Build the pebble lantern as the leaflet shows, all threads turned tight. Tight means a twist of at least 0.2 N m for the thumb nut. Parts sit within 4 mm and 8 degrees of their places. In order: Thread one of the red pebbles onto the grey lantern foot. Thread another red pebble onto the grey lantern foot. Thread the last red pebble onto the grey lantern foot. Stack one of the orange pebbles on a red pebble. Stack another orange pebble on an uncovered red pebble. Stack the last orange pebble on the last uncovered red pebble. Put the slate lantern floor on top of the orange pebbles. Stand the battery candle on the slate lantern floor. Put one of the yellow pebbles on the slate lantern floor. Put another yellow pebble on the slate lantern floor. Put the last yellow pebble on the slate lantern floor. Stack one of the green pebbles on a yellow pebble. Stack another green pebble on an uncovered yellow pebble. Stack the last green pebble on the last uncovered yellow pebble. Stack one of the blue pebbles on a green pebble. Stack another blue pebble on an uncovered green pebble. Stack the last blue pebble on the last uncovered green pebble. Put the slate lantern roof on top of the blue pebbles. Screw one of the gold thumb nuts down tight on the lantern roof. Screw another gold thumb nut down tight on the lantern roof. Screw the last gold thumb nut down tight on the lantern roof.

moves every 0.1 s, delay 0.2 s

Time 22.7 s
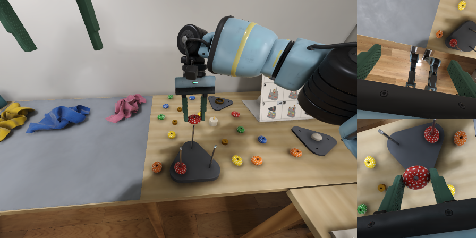C541 R513572329503593463400500494043e567525297 L448517317500600500600500507110e402498267 E496541

R500508500
R500510500
R500515500
R500523500
R500532500
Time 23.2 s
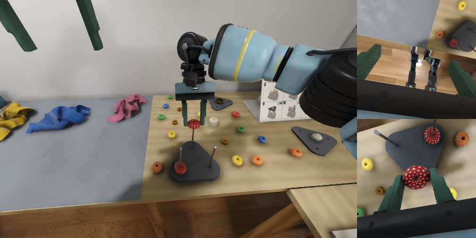C541 R513577329503593463400500494043e568528297 L448517317500600500600500507110e402498267 E496541

R500540501
R501543501
R500541500
R500532500e499514501
R500517500e499504500
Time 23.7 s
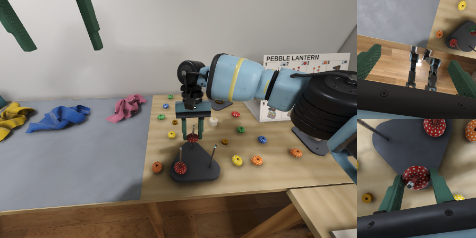C541 R513597329503593462400500494043e569539299 L448517317500600500600500507110e402498267 E496541

R500506500e500502500
Re500501500
hold
R500500500
hold
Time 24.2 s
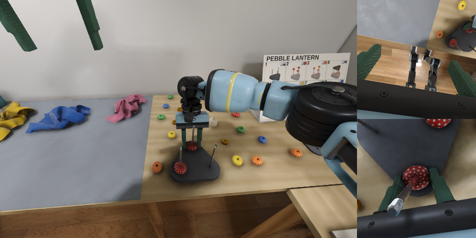C541 R513604329502593462400500494043e568541299 L448517317500600500600500507110e402498267 E496541

R500500500500500500513
hold
hold
hold
R501495501500501500500
R502486502500503500500
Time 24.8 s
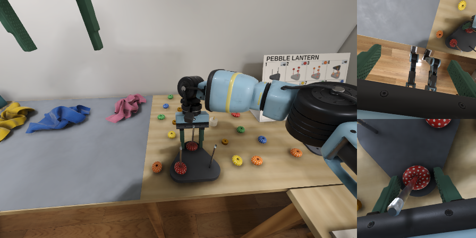C541 R513604329502593462400500494056e568541299 L448517317500600500600500507110e402498267 E496541

R507476506500511500500
R515470512500523500500
R521471518501534500500
R524476521501539500500
R525483522500540501500e532489493
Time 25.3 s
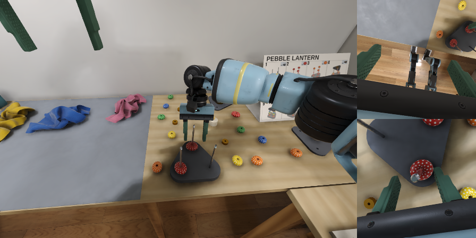C541 R518592333493593463402500520056e577535298 L448517317500600500600500507110e402498267 E496541

R526490522500541501500
R526497522500541500500
R526502523500541500500
R526506523500541500500
R526508523501542500500e526496488
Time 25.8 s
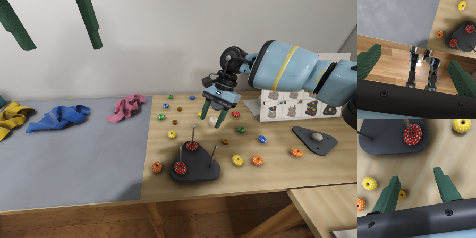C541 R532586345469593479444500583056e594532293 L448517317500600500600500507110e402498267 E496541

R526509522501541500500
R527510523500541500500
R527511523500542500500
R526510523501542500500
R526509522501541500500
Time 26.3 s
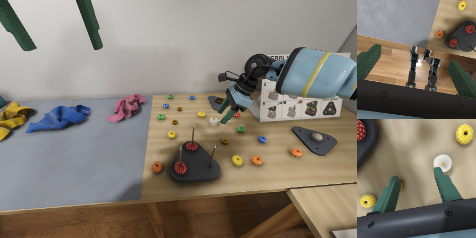C541 R546591358463593507520500598056e605531287 L448517317500600500600500507110e402498267 E496540

R527508522500541500500e500491499
R527506523500541500500
R526505523501542500500
R527504522501542499500
R526502522500541499500e486501507
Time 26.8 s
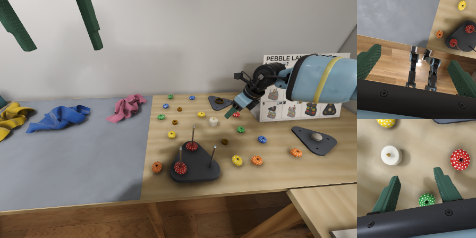C541 R561596370479593531584500554056e605528286 L448517317500600500600500507110e402498267 E496540

R524501520501537500500
R519502515501530500500
R512500510500519500500
R505499504500508500500
hold
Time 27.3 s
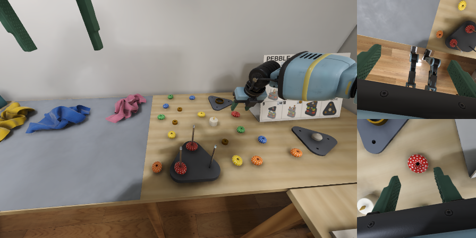C541 R574597380503593538600500491056e598528290 L448517317500600500600500507110e402498267 E496541

hold
hold
R499508503500513500503e491508506
R498516506500527500500e479515512
R496523508500534500500e468520514
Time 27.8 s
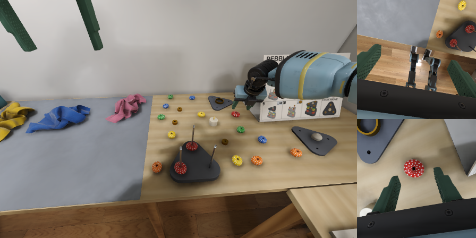C541 R575597381506593537599500485056e596529291 L448517317500600500600500507110e402498267 E496541

R497523508501534500500
R498521504501522500500
R500517501
R501509500
hold
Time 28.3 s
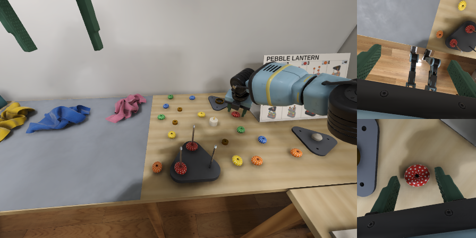C541 R573609384523593530579500439059e583539297 L448518317500600500600500507110e402498267 E496541

R500500500
hold
R500501500499500500460
R500500500499500500460
R499500500500500500460
R500500500501500500460
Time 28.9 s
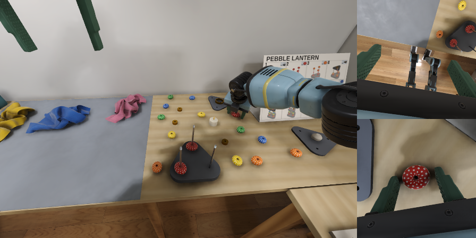C541 R573610384523593530579500439054e582540297 L448518317500600500600500507110e402498267 E496541

R500498500500500500490
R499490498500499500490
R497482494500496500490
R493479484500490500500
R487480474500483500500
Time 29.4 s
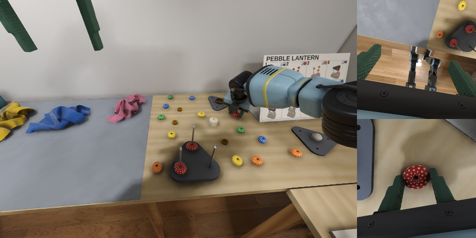C541 R573608384522593530580500440043e585536296 L448518317500600500600500507110e402498267 E496541

R484479467500478500500
R481478461499475500500
R479476458499473500500e537485477
R479474458499473500500
R480472459499473500500
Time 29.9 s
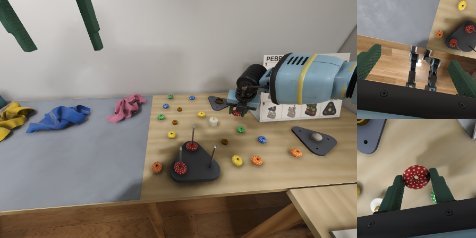C541 R564595367510592537597500474043e605523285 L448518317500600500600500507110e402498267 E496541

R479470459499473500500
R479471459499473500500e522496481
R479470460499474500500e520502484
R480472459499473500500e516499485
R479474458499472500500e513497486
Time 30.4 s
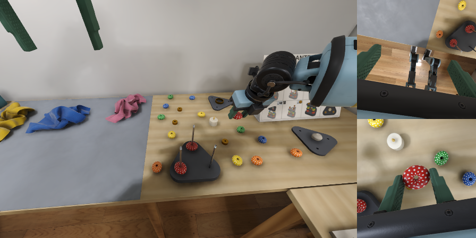C541 R553580344491592537597500524042e618520274 L448517317500600500600500507110e402498267 E496541

R477480456499471500500e513506490
R476486454499470500500
R477494454499471500500
R479501457499472500500
R483506465499477501500
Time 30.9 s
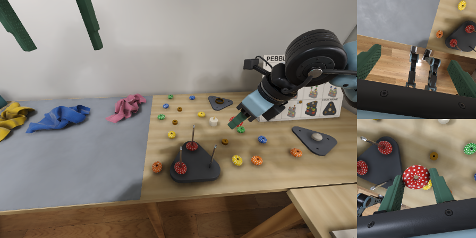C541 R541569319474593527570499571042e624521269 L448517317500600500600500507110e402498267 E496541

R487507475499483501500
R493505486499490500500
R497502495
hold
hold
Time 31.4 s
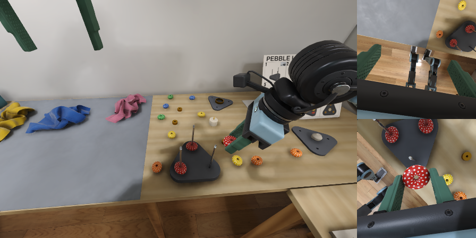C541 R534571305466593517544500590042e624523269 L448517317500600500600500507110e402498267 E496541

R499500501
R491500503500501500500
R484501506500502500500e486491511
R483502506500502500500
R487501505500502500500
R492503503
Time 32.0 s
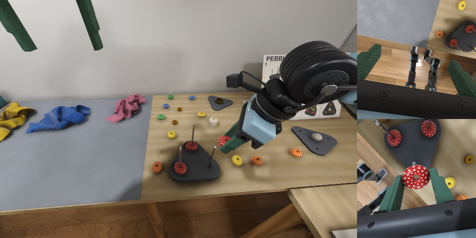C541 R530571307467593517545500589042e621521272 L448517317500600500600500507110e402498267 E496541

R496504502
R498506501
R499508500
R500510499
R501512500
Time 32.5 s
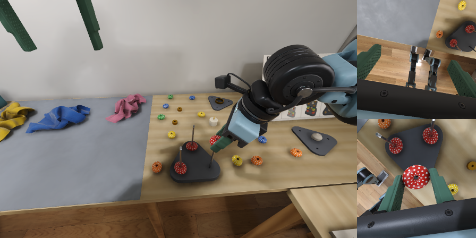C541 R526574308467593518547500588042e617521275 L448517317500600500600500507110e402498267 E496541

R500520500
R500527500
R500537499
R500544500e499517506
R500543499e498517506
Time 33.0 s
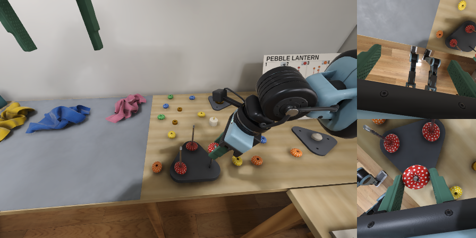C541 R526585308467593518547500588042e618527277 L448517317500600500600500507110e402498267 E496541

R500537499e496516506
R500524499
R500512499
hold
hold
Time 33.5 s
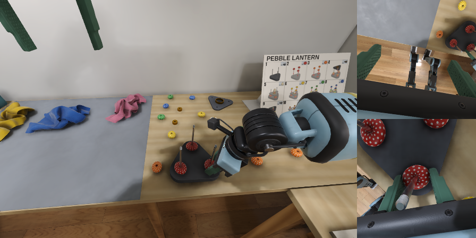C541 R526603308467593518547500588042e617533279 L448517317500600500600500507110e402498267 E496541

hold
R500502499499500500513
hold
hold
hold
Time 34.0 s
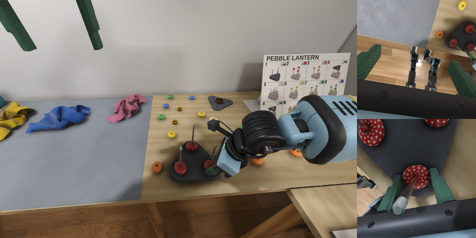C541 R526604308467593518547500588055e617534280 L448517317500600500600500507110e402498267 E496541

R500498501
R503491501500501500500
R509483502501502500500
R527484504500505500500
R545490507500508500500e532499468
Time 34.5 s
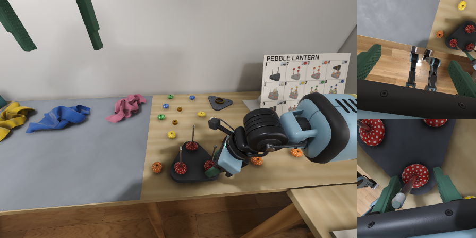C541 R528600308467593518548500588055e619533278 L448517317500600500600500507110e402498267 E496541

R558495509500511500500e536504460
R563498509500512500500e536511455
R565499509500512500500e532512453
R566500510500512499500e526511455
R566500510500512499500e520511459
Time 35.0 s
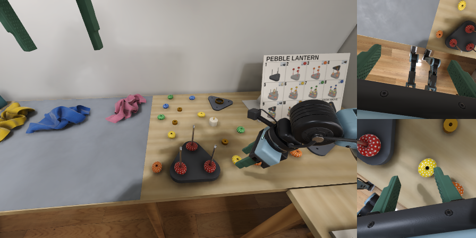C541 R559597313471592525565500576055e637536255 L448517317500600500600500507110e402498267 E496541

R566500510499512500500
R566499510500512500500
R564499509500512499500
R560499509500512499500
R552500508500510499500
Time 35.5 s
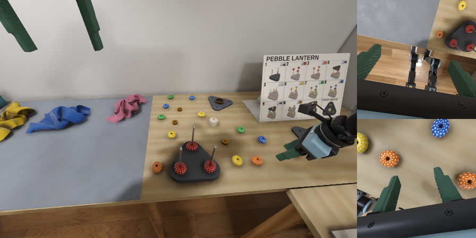C541 R595597318477593530580500560055e645543235 L448518317500600500600500507110e402498267 E496541

R539500506500507500500
R525500504500505500500
R512500502
hold
hold
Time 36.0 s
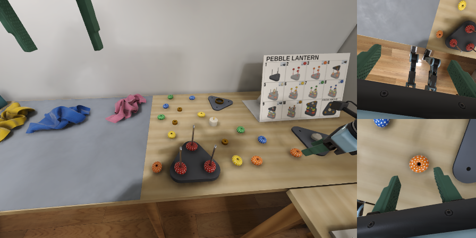C541 R614597321481593533587500549055e646545230 L448518317500600500600500507110e402498267 E496541

hold
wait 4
R497507505500502500500
R495516510500504500500
R495522511500505500500
R496524511500505500500
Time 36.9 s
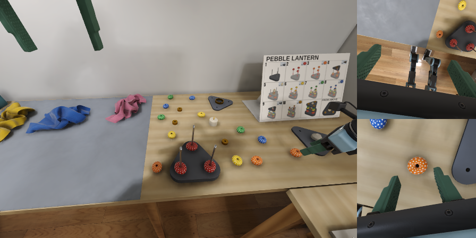C541 R613600323482593533588500547055e646544232 L448518317500600500600500507110e402498267 E496540

R497521506
R499515502
R500507500
hold
hold
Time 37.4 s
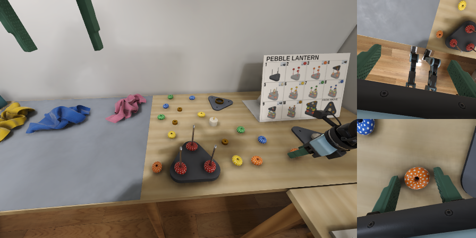C541 R611610326484593534590500543055e645545236 L448518317500600500600500507110e402498267 E496541

R500500500
R500500500500500500460
R500500500500500500460
R500500500500500500460
R500500500500500500460
R500498500
R498490499
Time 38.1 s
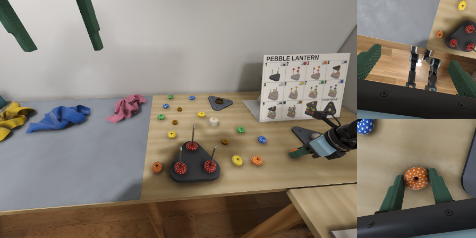C541 R611610326484593534590500543040e645545236 L448518317500600500600500507110e402498267 E496541

R493482498500498500500
R479477495500495500500
R465475491500491500500
R457476488500489500500e498491507 Le500501500
R453479487500488500500
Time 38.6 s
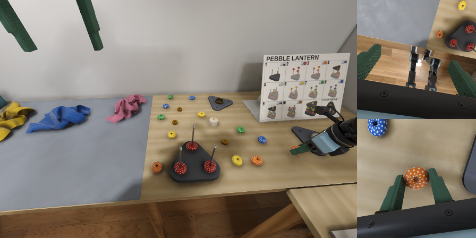C541 R605601324482593533588500548039e645544236 L448518317500600500600500507110e402498267 E496541

R451479487500488500500
R451480486499488500500
R452480487500488500500
R451480487500488501500e490486522
R452480487500488501500e488483523
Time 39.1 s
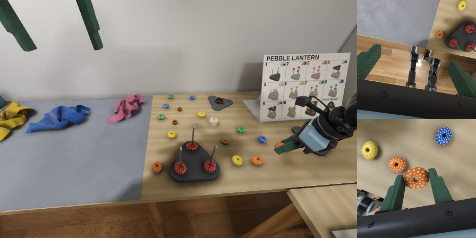C541 R579589317476593528575499566039e642538245 L448517317500600500600500507110e402498267 E496541

R451479487500488500500e485480526
R451480486499488500500
R451480487500488501500
R454481488500488501500
R458482488500489500500
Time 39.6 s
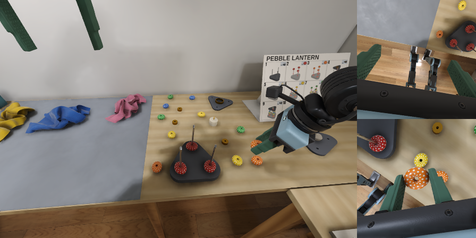C541 R552578310470593522558500582039e633528260 L448517317500600500600500507110e402498267 E496541

R467486491500492500500e481483518
R478491494500495501500
R489495497500497501500
hold
hold
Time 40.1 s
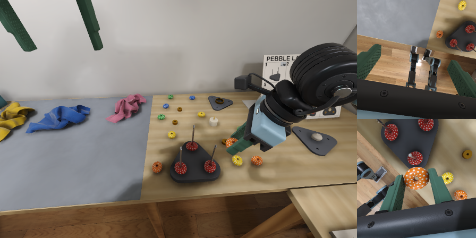C541 R534571305467593517545500590039e624521269 L448518317500600500600500507110e402498267 E496541

hold
hold
hold
R501500500
hold
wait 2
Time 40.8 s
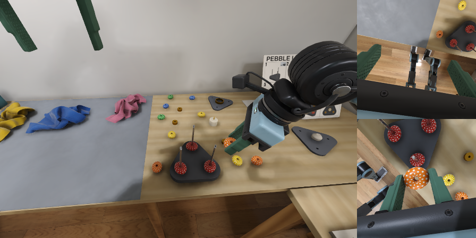C541 R534571305466593517544500590039e624521268 L448517317500600500600500507110e402498267 E496541

R492500504
R484501508
R483502509500501500500
R486502507
R491502504
R496503502
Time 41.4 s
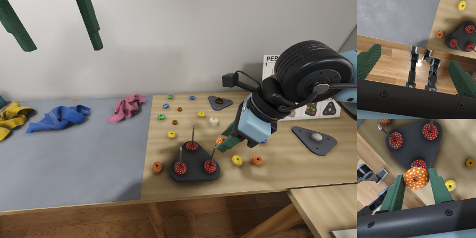C541 R528571308467593517545500589039e619520274 L448518317500600500600500507110e402498267 E496541

R498506501
R499508500
R500509500
R501511500
R501517500e500503501
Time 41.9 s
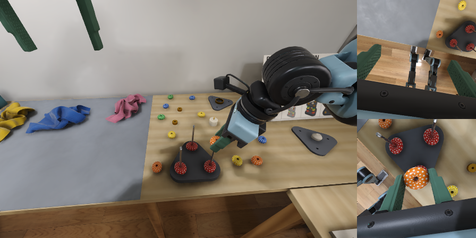C541 R526574309466593517545500589039e617521275 L448517317500600500600500507110e402498267 E496541

R500523500e499507503
R500529500e498512505
R500535499e498516506
R500534500e500515505
R500530500e498513505
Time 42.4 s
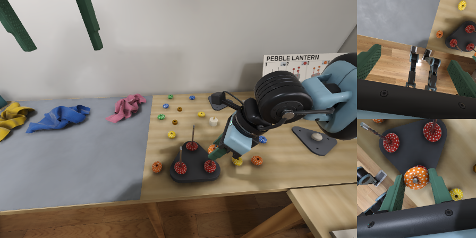C541 R526587309466593517545500589039e617526277 L448517317500600500600500507110e402498267 E496541

R500520500
R500511500
hold
hold
hold
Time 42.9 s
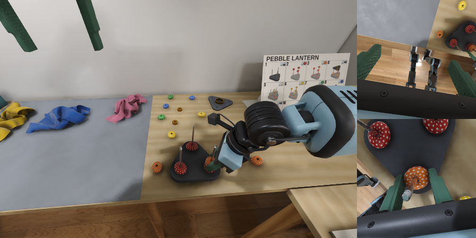C541 R526599309466593517545500589039e617531279 L448518317500600500600500507110e402498267 E496541

R500500500500500500513
hold
hold
hold
R502495500500499500500
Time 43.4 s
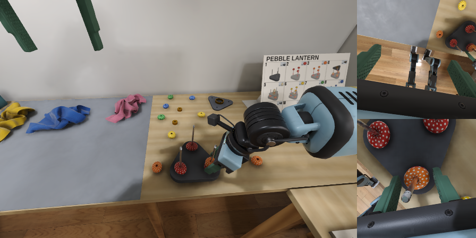C541 R526599309466593517545500589052e617531279 L448518317500600500600500507110e402498267 E496541

R504488500500498500500
R513486503500493500500
R528490506500484499500
R540495509499478500500
R545501510499474500500e526521477
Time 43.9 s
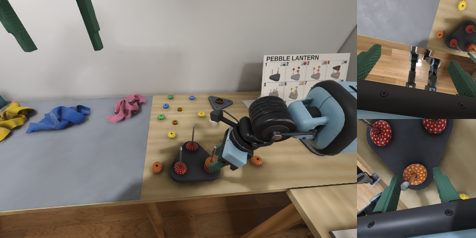C541 R530594310465593514537500593052e622531274 L448518317500600500600500507110e402498267 E496541

R548504510500472500500e521529479
R553506511500470500500e516526482
R554505512500469500500e510516488
R548505510500472500500
R541505508500477499500
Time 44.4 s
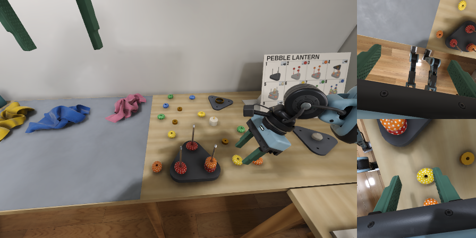C541 R557596316462593495487500599052e632543264 L448518317500600500600500506110e402499267 E496540

R529501507500483499500
R519502504500488499500
R509501502
hold
R500500501500500500500
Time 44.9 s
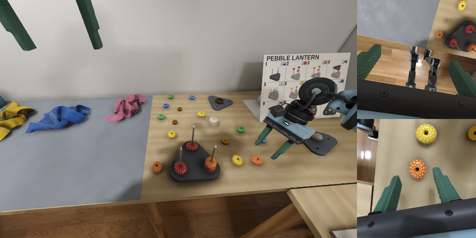C541 R574596319466593483455500589052e633544263 L448517317500600500600500507110e402498267 E496541

hold
hold
R496508498500500500497
R492517497500499500500
R491523496
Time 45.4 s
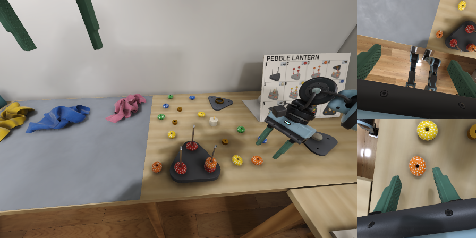C541 R575597319467593483454500589051e633544263 L448517317500600500600500507110e402498267 E496541

R492525497
R495521498
R498514499
R499507500
R500502500
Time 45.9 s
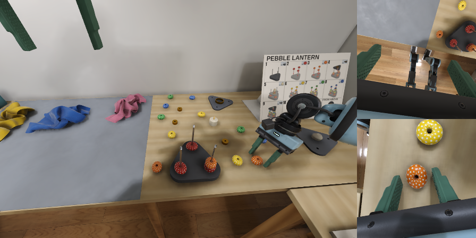C541 R571608317467593482453500588049e632548264 L448517317500600500600500507110e402498267 E496541

hold
hold
R500500500500499500460
R500500500500499500460
R500500500500500500460
R500500500500500500465
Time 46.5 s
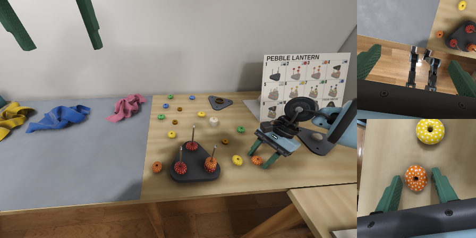C541 R571609317467593482452500588035e632548265 L448517317500600500600500507110e402498267 E496541

hold
hold
R499495500500501500500e500495500
R497486501e500491500
R489477503500503500500
R477472505500506500500
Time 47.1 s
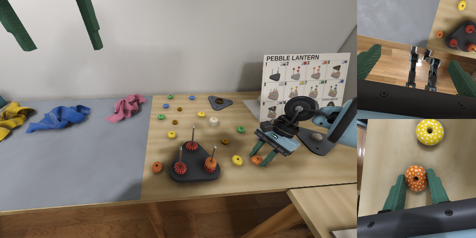C541 R570607318467593483453500588034e632547265 L448518317500600500600500506110e402498267 E496541

R466469508500508500500
R459470509500509500500
R457471510500511500500
R456471510501511500500e479485521
R456471510501511500500e477482520
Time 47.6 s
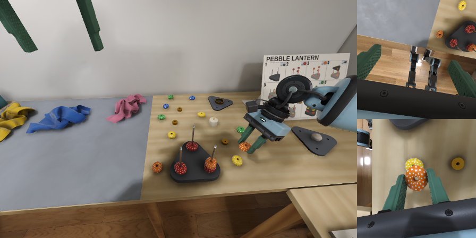C541 R552591322465593488468500595034e624542273 L448518317500600500600500507110e402498267 E496541

R457471510500511500500e474482521
R458471510500510501500
R461475508500510501500
R467478508500509500500
R476484506501506500500
